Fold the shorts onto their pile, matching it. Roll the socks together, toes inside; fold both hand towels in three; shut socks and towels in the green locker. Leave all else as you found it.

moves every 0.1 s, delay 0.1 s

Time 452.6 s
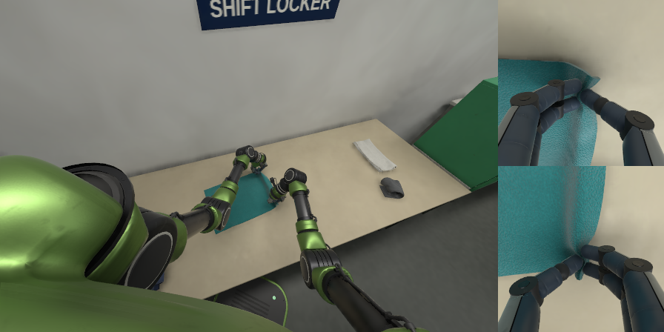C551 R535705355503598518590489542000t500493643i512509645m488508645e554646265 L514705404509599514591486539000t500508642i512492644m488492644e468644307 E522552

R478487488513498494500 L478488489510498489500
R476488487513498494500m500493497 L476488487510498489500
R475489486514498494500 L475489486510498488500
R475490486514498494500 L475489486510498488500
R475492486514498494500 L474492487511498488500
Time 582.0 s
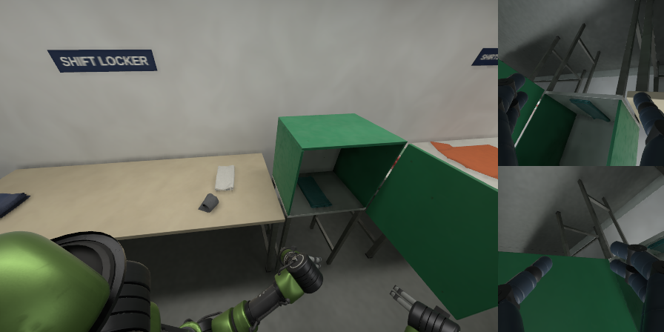C535 R641679300529573561421482559067t500457646i512542647m488542647e553661217 L555674334550575543419524553126t500572645i512429646m488429646e469660267 E522536

R484492511499496494500 L511501478504514512500
R484493511499495494500 L511501478505514512500
R484493511499495494500 L511501477505514512500
R485493511500496494500 L510501478505513512500
R489494508500497496500 L507500484503509509500
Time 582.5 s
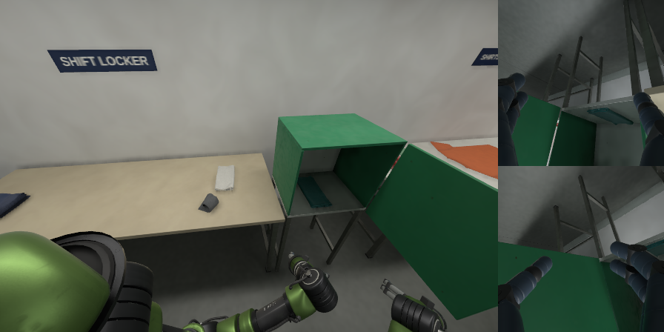C535 R634676305532572562416490554067t500457646i512542647m488542647e552661214 L560675325544581539428506570126t500572645i512429646m488429646e471659266 E522536

hold
R497498501500499499500
hold
hold
hold
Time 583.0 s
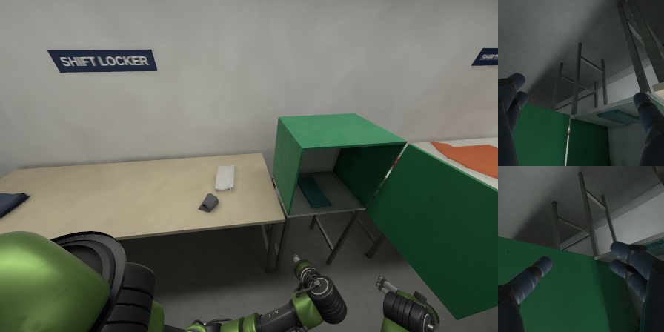C535 R632675307533571563415493552067t500457646i512542647m488542647e552661214 L561675322541583538432500574126t500572645i512429646m488429646e472659266 E522536

B501502503
B504509513
B508519528
B511529543
B514537555
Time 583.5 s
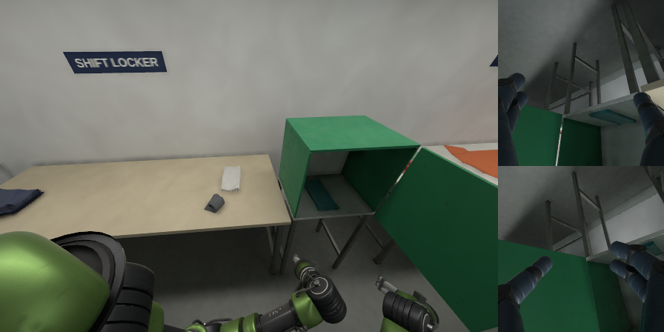C535 R631676308532570563415492552067t500457646i512542647m488542647e550661215 L560675323541583538432500574126t500572645i512429646m488429646e470659267 E522536

B517545565
B519550572
B519552577
B518552577
B518550574
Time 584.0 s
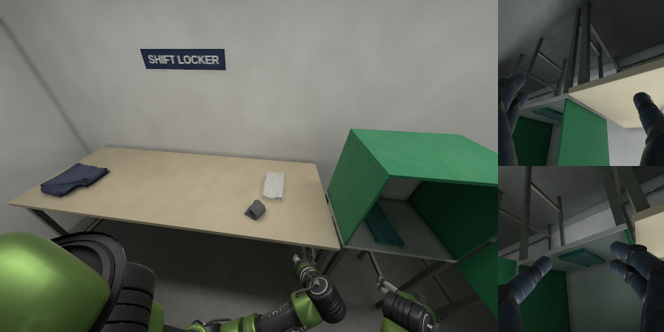C535 R632675307533571563415493552067t500457646i512542647m488542647e552661213 L561675321541583537432500574126t500572645i512429646m488429646e472659265 E522536

B517546568
B515540560
B512533548
B509523534
B505512519
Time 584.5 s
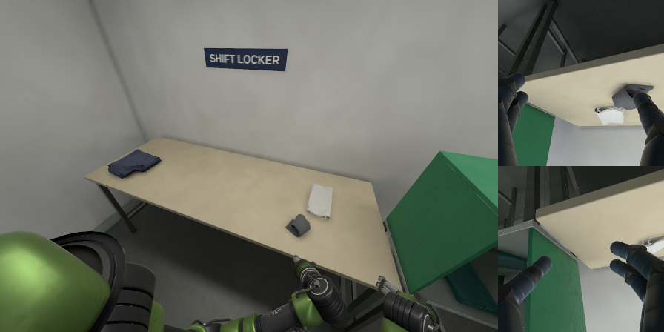C536 R633675306533571563415493553067t500457646i512542647m488542647e553661212 L562675321542583537433501574125t500572645i512429646m488429646e473659265 E522536

B504504507
B510501502
B522501503
B534503506
B545505507
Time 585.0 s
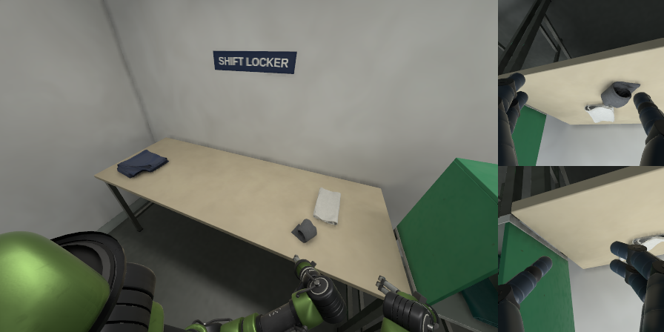C535 R632675308533570563415492552067t500457646i512542647m488542647e552661217 L561675323541583538432500574125t500572645i512429646m488429646e472659269 E522536

B553506509
B558506510
B560507511
B560507510
B557506510
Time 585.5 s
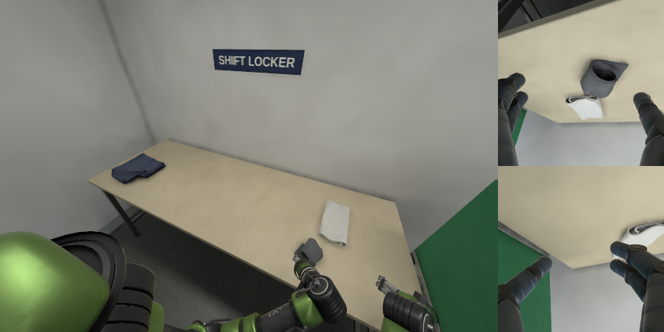C535 R632676307533571563415493552067t500457646i512542647m488542647e552661214 L561675322541583538432500574125t500572645i512429646m488429646e472659266 E522536

B552505509
B546505508
B537504506
B526503505
B513501503
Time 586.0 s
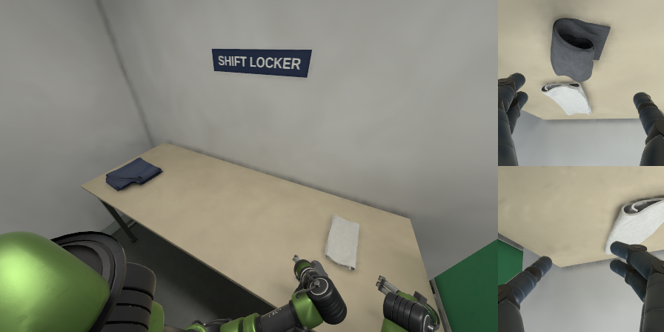C536 R632676306533571563415493552067t500457646i512542647m488542647e551661212 L561675321541583537432500574125t500572645i512429646m488429646e472659264 E522536

hold
hold
hold
hold
hold
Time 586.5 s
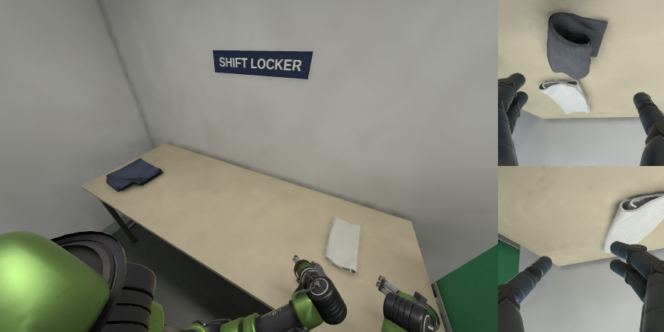C535 R633675307533570563415493552067t500457646i512542647m488542647e552661215 L561675322541583538432500574125t500572645i512429646m488429646e472659267 E522536

hold
hold
hold
hold
hold
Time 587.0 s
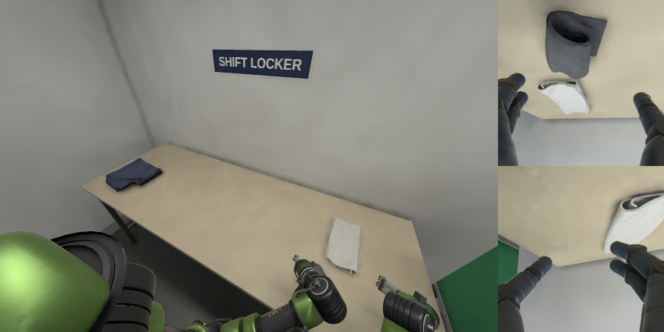C535 R632675307533571563415493552067t500457646i512542647m488542647e552661214 L561675322541583538432500574125t500572645i512429646m488429646e472659266 E522536

hold
hold
E490504
E466516
E432532
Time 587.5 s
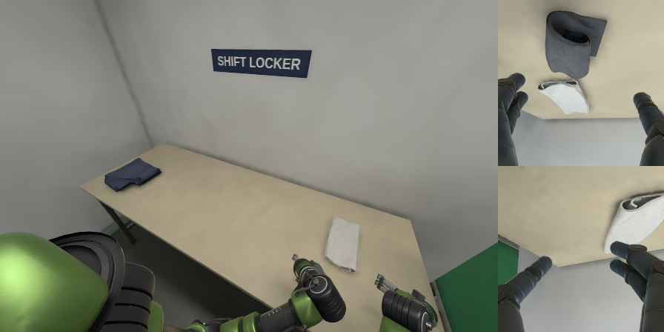C536 R630675312530571564413493549067t500457646i512542647m488542647e553661216 L558675324540583539430500571125t500572645i512429646m488429646e471659265 E520537

E401547
E382556
E382556
E401547
E435531
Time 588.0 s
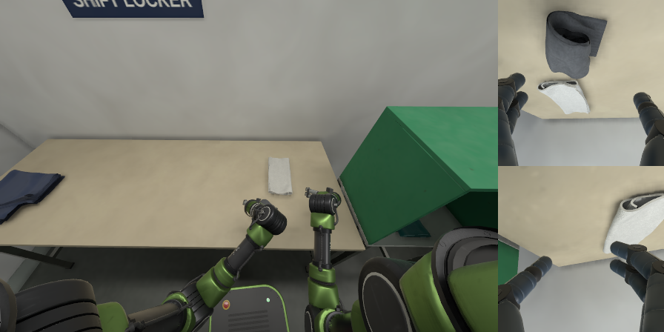C551 R568670370493571570400493497067t500457646i512542647m488542647e552656248 L501670343514583554403500525125t500572645i512429646m488429646e457654248 E489552

hold
hold
hold
hold
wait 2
L503509502498501500500
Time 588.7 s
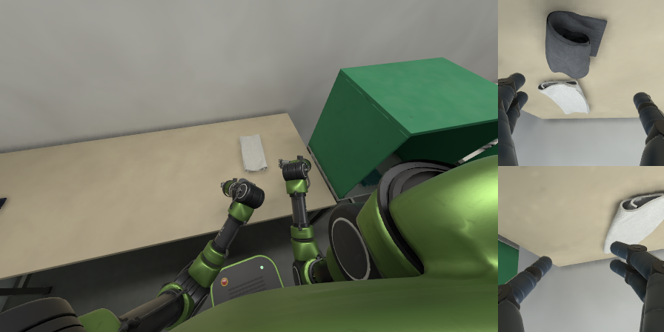C554 R552669378484571569401493485067t500457646i512542647m488542647e550655255 L488669343507583555401500513125t500572645i512429646m488429646e455653244 E482555

L507518505495502501500
L510526507493502501500
L511528508492502501500
L511529508492502501500
L510528508493502501500
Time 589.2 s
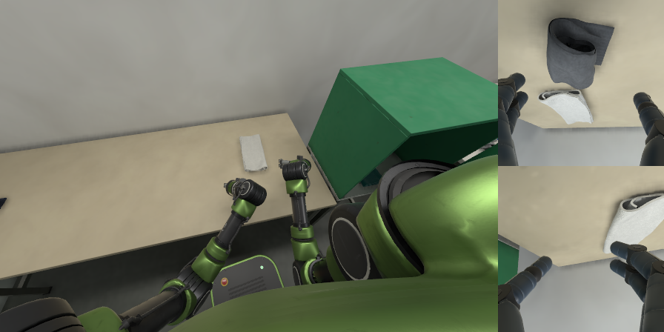C554 R552669378485571569401493485067t500457646i512542647m488542647e550655255 L491678346507587548401500515125t500572645i512429646m488429646e458652248 E482555

L507525506494502500500
L504522503494501500500
L501519502495501499500
L501518501495500499500
L500517501496500499500
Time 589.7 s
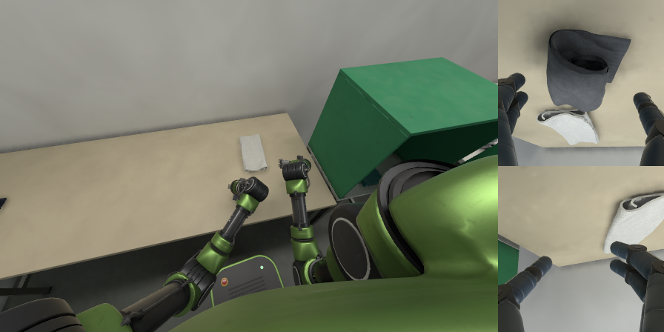C554 R552669378484571569401493485067t500457646i512542647m488542647e550655255 L493688348508591540401501517125t500572645i512429646m488429646e460651251 E482555

L501517501496500499500
L500517501495500499500
L500516501495500499500
L500511501
L500506500
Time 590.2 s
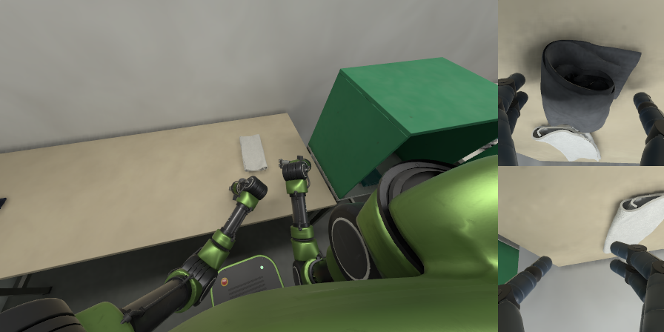C554 R552669378484571569401493485067t500457646i512542647m488542647e550655255 L494695349509594534401504517125t500572645i512429646m488429646e461650254 E482555

hold
hold
hold
L499500498
L499501497
L499502495
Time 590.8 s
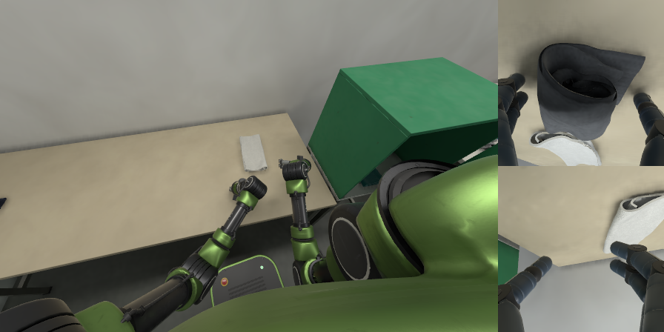C554 R552669378484571569401493485067t500457646i512542647m488542647e550655255 L494697349509594533401504517125t500572645i512429646m488429646e461650254 E482555

L499502494
L498502494
hold
hold
hold
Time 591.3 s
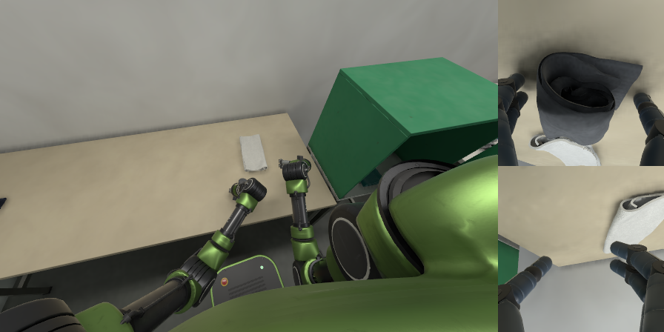C554 R552669378484571569401493485067t500457646i512542647m488542647e550655255 L493698347509594533401504517125t500572645i512429646m488429646e460650253 E482555

L500500499t500497501i500502501m500502501
Lt500493502i500505502m500505502
Lt500498501i500502501m500502501
Lt500496501i500503501m500503501
Lt500494502i500505501m500505501
Lt500492502i500506501
Lm500504501
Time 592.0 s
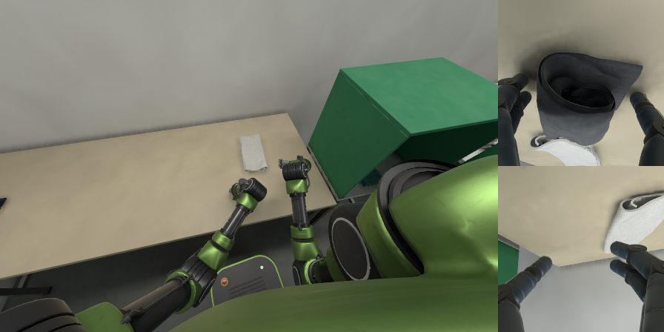C554 R552669378484571569401493485067t500457646i512542647m488542647e550655255 L493697347509594533401504517114t500567647i512435648m488435648e460650253 E482555

Lt500494501i500503500m500503500
Lt500495501i500503500m500503500
Lt500495500
Lt500495500i500503500m500502500
Lt500495500m500502500
L499500499t500495500i500503500m500503499
Lt500495500i500504500
Lt500495500i500504500m500503500
Lt500495500i500505500m500503500
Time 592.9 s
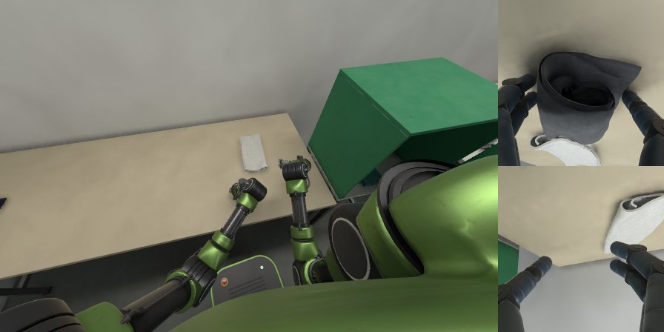C554 R552669378484571569401493485067t500457646i512542647m488542647e550655255 L493697347509594533401504517095t500556647i512443648m488444648e460650253 E482555

Lt500495500m500504500
Lt500495500i500504500m500504500
Lt500494500i500505500m500504500
Li500505500m500504500
Lt500494499i500506499m500504499
Lt500494499i500506499m500504499
Lt500493499i500507499m500505499
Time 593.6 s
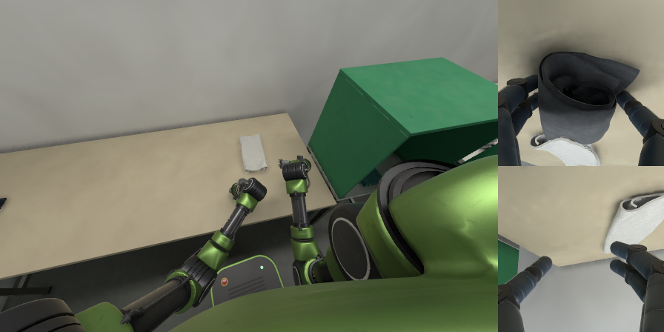C554 R552669378484571569401493485067t500457646i512542647m488542647e550655255 L493697347509594533401504517080t500548646i512450647m488451648e460650253 E482555

Lt500492499i500508499m500508499
Lt500492499i500509500m500509499
Lt500491499i500509500m500509499
Lt500492500i500510500m500508500
Lt500495500
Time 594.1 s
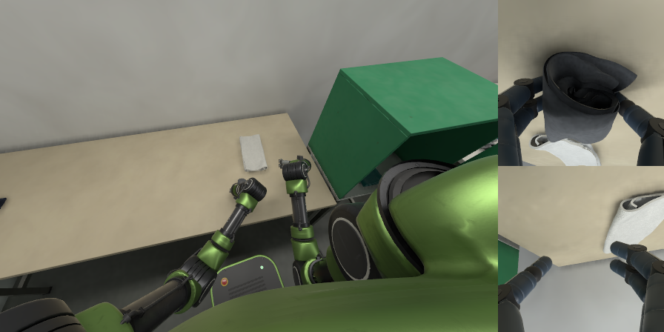C554 R552669378484571569401493485067t500457646i512542647m488542647e550655255 L493697347510594533401504517058t500536645i512460646m488462646e460650253 E482555

Lt500498500i500505500
Lt500502500i500501500m500499500
Lt500505500i500499500m500497500
L500500499i500498500
Lt500504500m500498500
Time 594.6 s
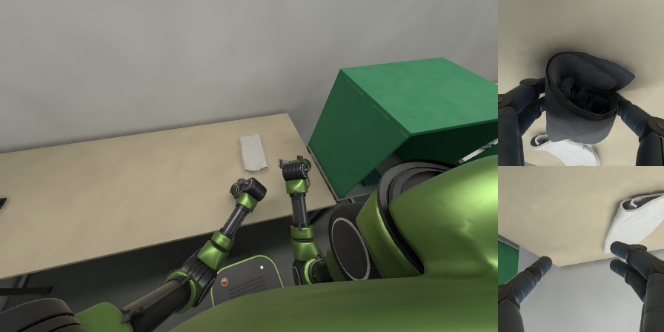C554 R552669378484571569401493485067t500457646i512542647m488542647e550655255 L493697347510594533401504517057t500537645i512464646m488463646e460650253 E482555

Li500498501
Lt500497500i500501500m500502500
Lt500493500i500504500m500505500
Lt500490499i500507499m500507499
Lt500492499m500507499
Li500506500m500505500
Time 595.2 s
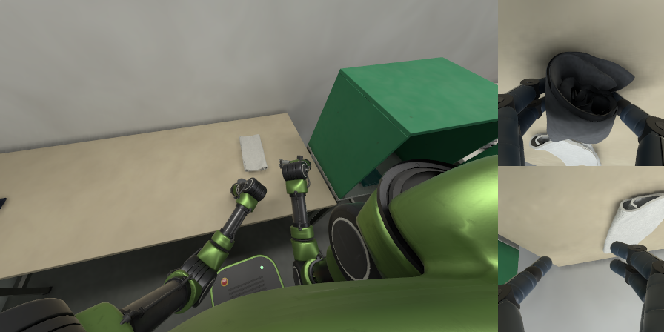C554 R552669378484571569401493485067t500457646i512542647m488542647e550655255 L494697347510594533402504517047t500531645i512467646m488468646e460650253 E482555

Lt500498500
hold
Lt500500501
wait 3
Lt500497499i500504500m500502500
Lt500494499i500506500m500505500
Lt500492498i500507499m500506499
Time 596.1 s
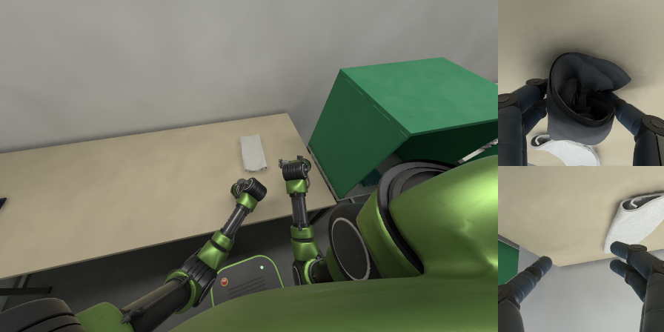C554 R552669378484571569401493485067t500457646i512542647m488542647e550655255 L494697347510594533401504517038t500527645i512472646m488472646e460650253 E482555

Lt500493499i500507499m500506499
Lt500494499i500507499m500506499
Lt500495499
Lt500495499i500506499m500505499
hold
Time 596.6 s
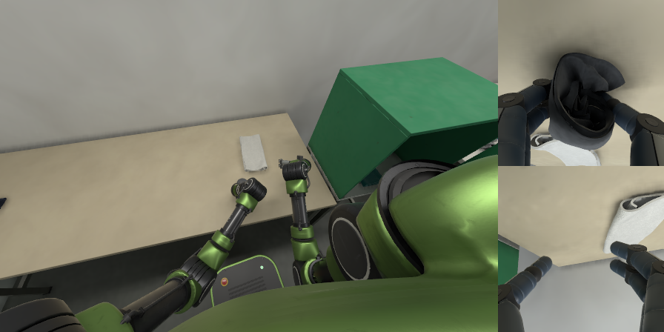C554 R552669378484571569401493485067t500457646i512542647m488542647e550655255 L493697347510594533401504517024t500520643i512479645m488479645e460650253 E482555

Lt500497500i500503500m500503500
Lt500500501i500501501m500501501
Lt500501501i500500501
hold
Lt500499500i500501501
hold
Li500501500
hold
Lt500499500
Li500500501
hold
Lt500495499i500503500m500504499
Lt500492498i500505499m500506499
Li500506499
Lt500493498m500506499
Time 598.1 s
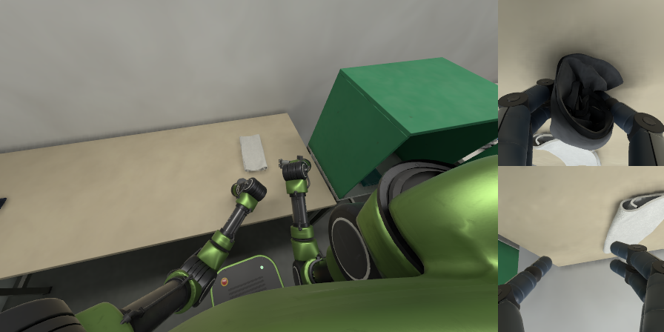C554 R552669378484571569401493485067t500457646i512542647m488542647e550655255 L494697347510594533402504517019t500518644i512481646m488481646e460650253 E482555

Li500505499
Li500505499m500505499
Lt500494499i500505499m500505499
hold
Lt500494498i500505499m500505499
Lt500494498i500506499m500506499
hold
Lt500494498m500506498
Lt500493498
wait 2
L499495499501500501500m500506498
L498490498502500502500i500506498
L498486498t500494498i500505499m500505499
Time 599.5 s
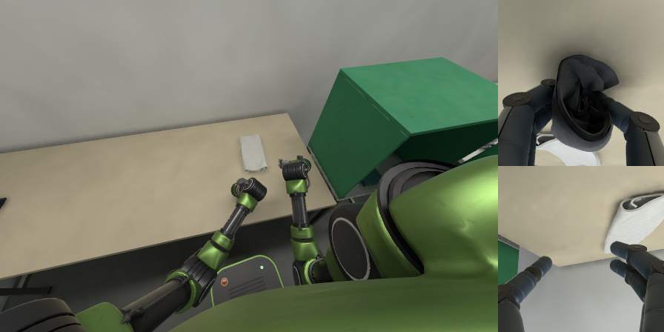C554 R552669378484571569401493485067t500457646i512542647m488542647e550655255 L493696347509594534401503517013t500515645i512485646m488485646e460651252 E482555

L498484498503500502500t500497499i500503499m500503499
L498483498503500502500i500502500m500502500
L497483498503500502500t500497499
L495484498503499501500
L493485498504498501500m500503499
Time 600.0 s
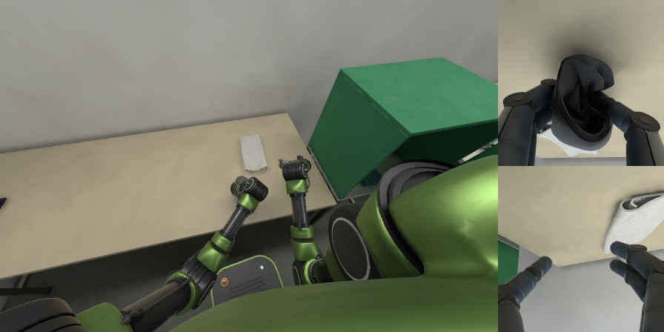C554 R552669378484571569401493485067t500457646i512542647m488542647e550655255 L492690347506593537401500517015t500516645i512484647m488484647e460651251 E482555

L492486497504497500500
L491486497505497500500
L490486497505497499500
L490486497505497499500
L490486498505497499500
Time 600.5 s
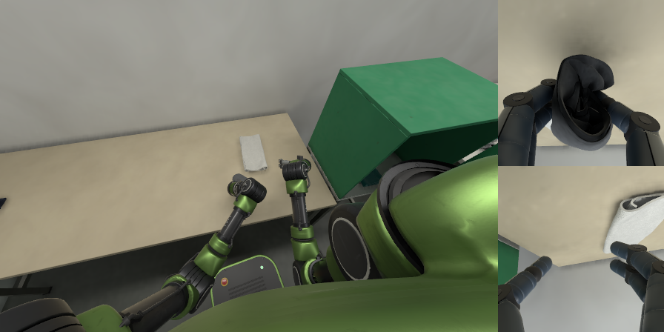C554 R552669378484571569401493485067t500457646i512542647m488542647e550655255 L489684346505590544401500513015t500516645i512484647m488484647e458652249 E482555

L490486497505497500500
L490486497505497500500
L491487497505497500500
L493491498
hold
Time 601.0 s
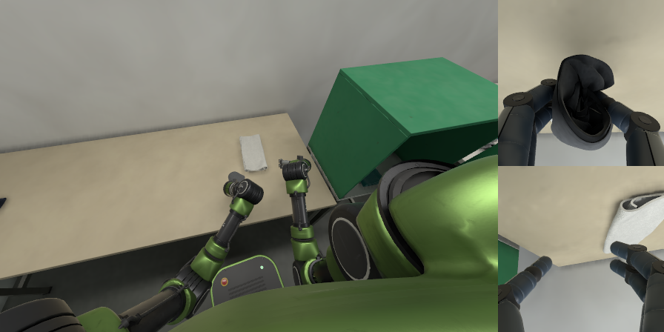C554 R552669378484571569401493485067t500457646i512542647m488542647e550655255 L485679346504587550400499509015t500516645i512484647m488484647e456653246 E482555

L498498499
hold
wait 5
R494500502499500500500 L488497498501498499500
R488502506498500500500 L477495496502496499500
R483503510498500499500 L467494495503494499500
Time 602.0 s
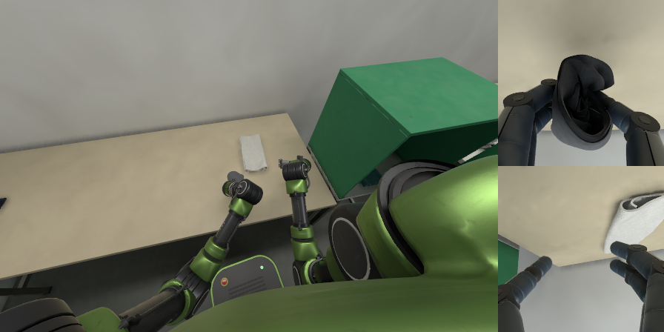C554 R551670378484571569401492486067t500457646i512542647m488542647e550655256 L483678346503586550400499507015t500516645i512484647m488484647e455653245 E482555

R481503511497500499500 L464493495503494499500
R481503511497500499500 L463493495503494499500
R482502511497500499500 L464493495503494499500
R482503510497500499500 L465494495503494499500
R482503510 L465493495504494499500
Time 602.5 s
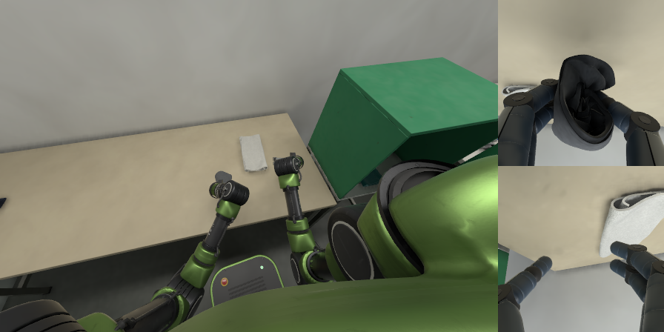C554 R544671383486574566401493486067t500457646i512542647m488542647e549655264 L469675344500584554400501499015t500516645i512484647m488484647e450654239 E482555

R481504511497500500500 L464493495504494499500
R480504512497501500500 L463494494503494499500
R478506513496501499500 L462495493503493499500
R476508514496501499500 L461496492502493500500
R474509515496501499500 L460497491502492500500
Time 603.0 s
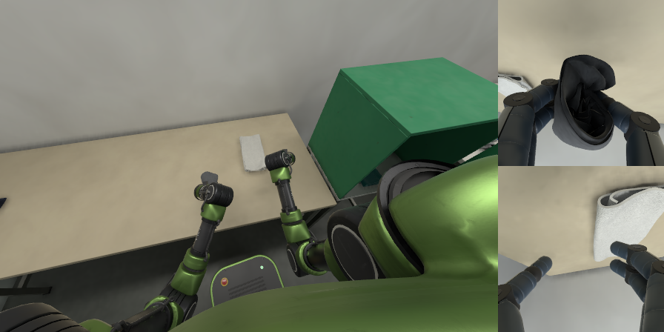C554 R535674388487577562401494487067t500457646i512542647m488542647e547655273 L453673342497582557401503490015t500516645i512485647m488484647e447655234 E482555

R473510515496501499500 L460498490502492500500
R471510515495501499500 L460498489502492499500
R471510515495501499500 L460498489502492499500
R471510516495501500500 L460498489502492500500
R472511516495501500500 L460498490502492500500
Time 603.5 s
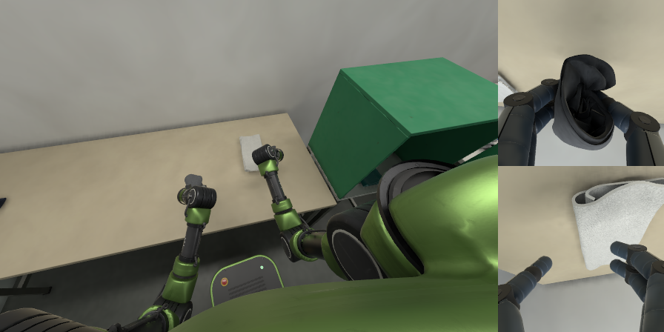C554 R524678395489581557401495489067t500457646i512542647m488542647e542652284 L437672338492580559402505480015t500516645i512485647m488484647e445655228 E482555

R474511515495501500500 L461498490502492500500
R476511514495501499500 L463498490502493500500
R480512512 L467498489502494500500
R484513510497500499500 L471499490501495500500
R488514507497500499500 L475499490501496500500
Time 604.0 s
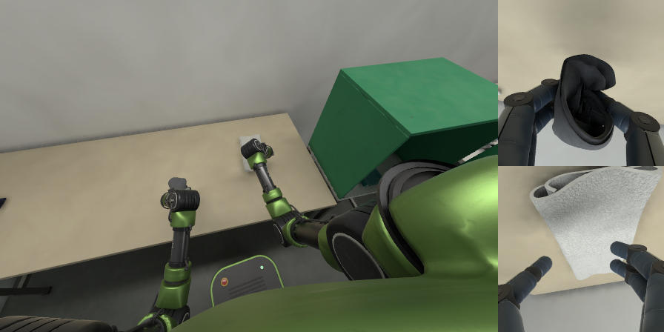C554 R514684401491585552401495491067t500457646i512542647m488542647e536649293 L421672334486579560405506470014t500516645i512485647m488484647e445655224 E482555

R491514506497499499500 L478499490500496500500
R492513506497499499500 L479499490
R493514505497499500500 L480499490500497501500
R493514505497500500500 L479499490500497501500
R494514504 L481499491500496501500
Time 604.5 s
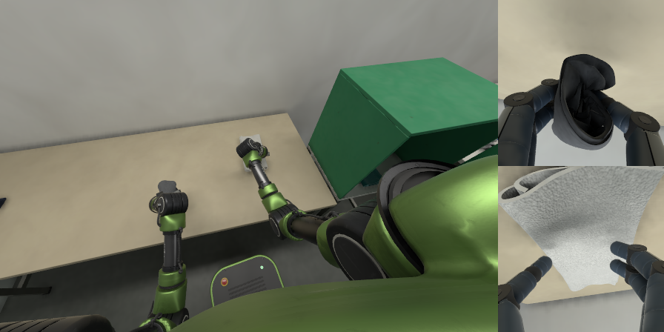C554 R510690404492587548401496490067t500457646i512542647m488542647e533647297 L412672330484579559406506466014t500516645i512485647m488484647e446655222 E482555

R496509503498500499500 L486499494
hold
hold
R500500499
hold
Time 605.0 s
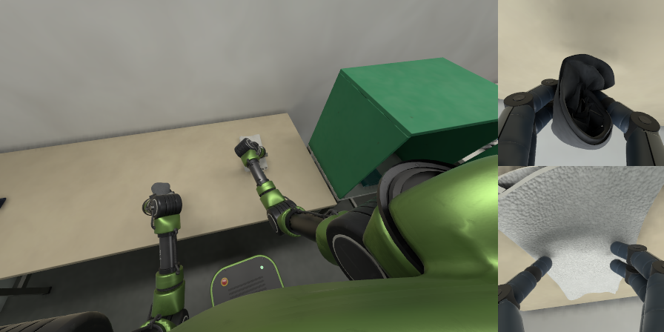C554 R508693405492588546401496491067t500457646i512542647m488542647e532646299 L407672328481579559407505463014t500516645i512485647m488484647e446655221 E482555

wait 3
R501500500
L501499499
hold
hold
L501500499
hold
R500499499
R500500499
R500501499
R500502499
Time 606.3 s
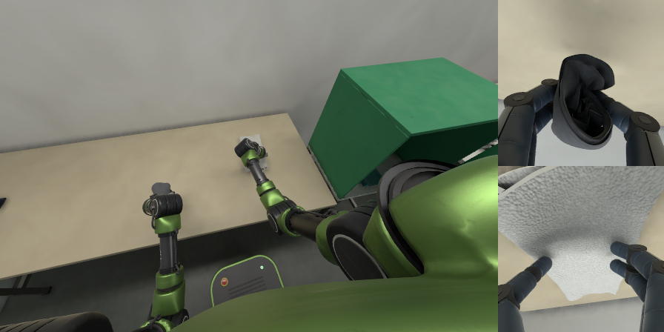C554 R509693405492588546401496491067t500457646i512542647m488542647e532646299 L407672328481579559407505463014t500516645i512485647m488484647e446655221 E482555

R500502499
hold
hold
hold
R501500499
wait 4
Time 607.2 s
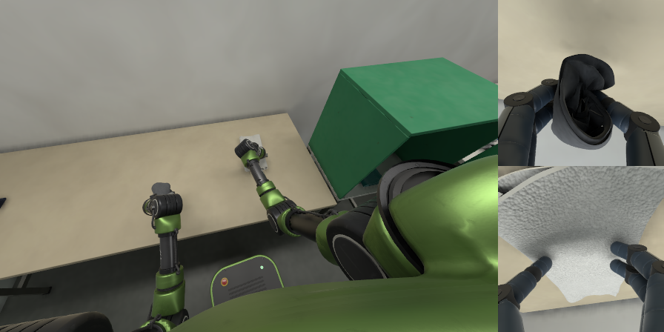C554 R509694405492588546401496491067t500457646i512542647m488542647e532646299 L407672328481579559407505463014t500516645i512485647m488484647e446655221 E482555

hold
R501500496
R502500489
R503500483
R504500479
R505500478i500500499
R505500478500499500500
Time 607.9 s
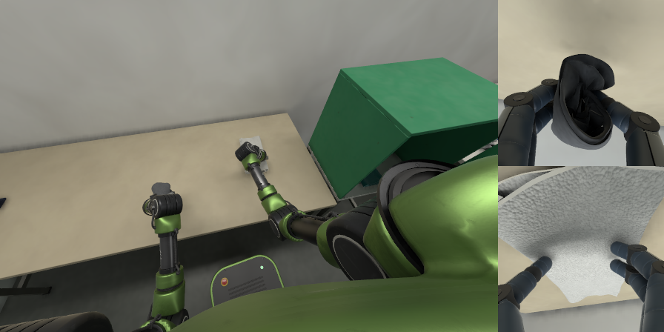C554 R510694399492588546401496491067t500457646i512542647m488542647e535648294 L407672328481579559407505463014t500516645i512485647m488484647e446655221 E482555

R505500478
R505500478i500501500 L500499500
R505501478
R505501478
R504500478
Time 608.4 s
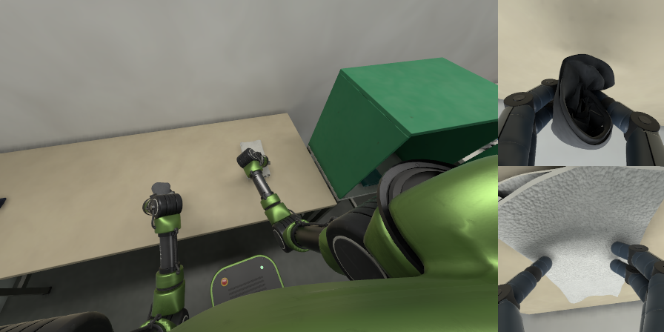C554 R512695390492588546401496490068t500457646i512542646m488542647e538651286 L407672329481579559407505463014t500516645i512485647m488484647e446655222 E482555

R504500478500499500500i500500501
R504500478
R505501478
R505501478
R505500478
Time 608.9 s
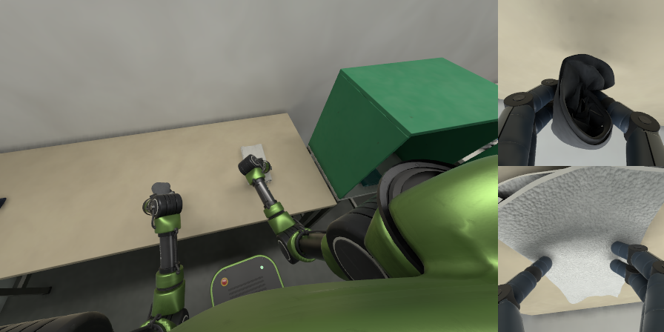C554 R514695381491588546401496489068t500457646i512542647m488542647e542654278 L407672329481579559407505463014t500516645i512485647m488484647e446655222 E482555

R505500478i500499500
R505500478
R504500478500499500500
R504501478
R504501478
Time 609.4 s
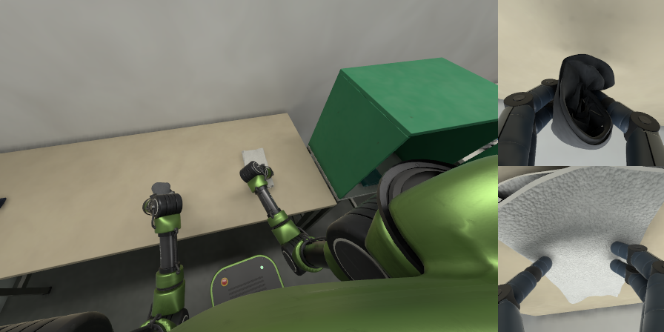C554 R515695373491588546401496488068t500457646i512542647m488542647e546655270 L407672329481579559407505463014t500516645i512485647m488484647e446655222 E482555

R505500478
R505500478
R505500478
R505501478
R505500478500499500500
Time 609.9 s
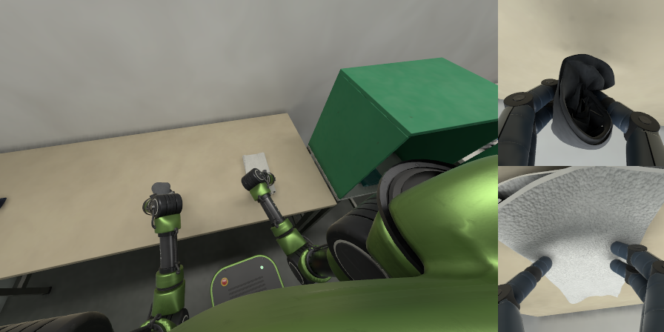C554 R517695364491588546401496488068t500457646i512542647m488542647e550655263 L407672329481579559407505463014t500516645i512485647m488484647e446655222 E482555

R505501478
R505500478
R504501478
R504500478
R504500478t500499500i500500499
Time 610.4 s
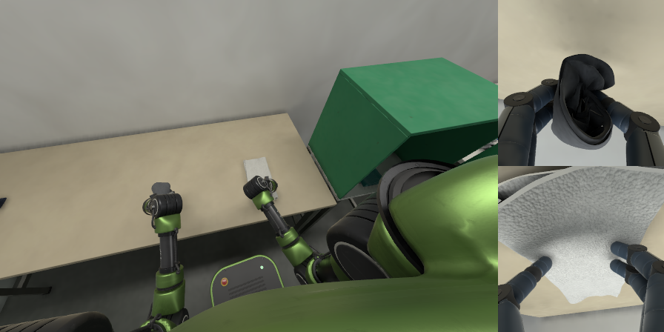C554 R519695355490588546401496487067t500457646i512542647m488542647e555655256 L407672329481579559407505463014t500516645i512485647m488484647e446655222 E482555

R505500478
R505501478500499500500
R505501478
R505500478
R505500478i500500501
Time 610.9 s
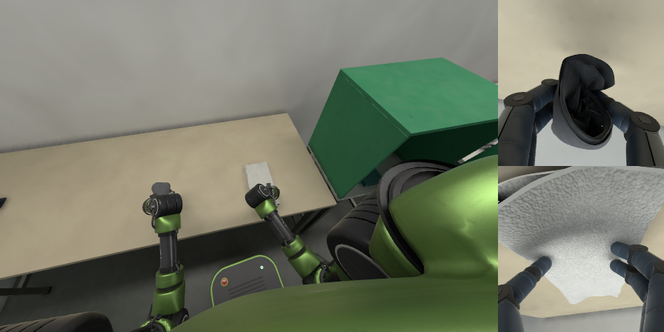C554 R521695346490588546401496486068t500457645i512542646m488542647e560654249 L407672329481579559407505463014t500516645i512485647m488484647e446655222 E482555

R505500478
R505500479
R505501478500499500500
R504501478
R504500478t500501500
